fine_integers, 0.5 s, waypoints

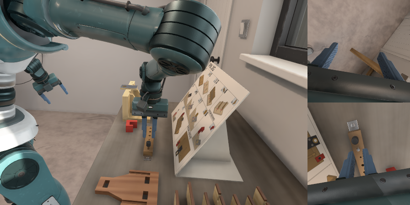R 297 -324 900, -1 0 -100, -60 80 0, 19. L 299 316 861, 49 9 -87, 83 -36 43, 88. Base. Camera -146 -682 1240, 73 57 -37, 63 -78 5
29697,-32363,90004,9844,-29771,-8,1877,29872,31591,86117,23232,16417,6903,8835,0,0,0

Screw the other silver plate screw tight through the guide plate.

29671,-32550,87599,9829,-29772,-6,1877,29872,31592,86117,23232,16417,6902,8835,3,4,0
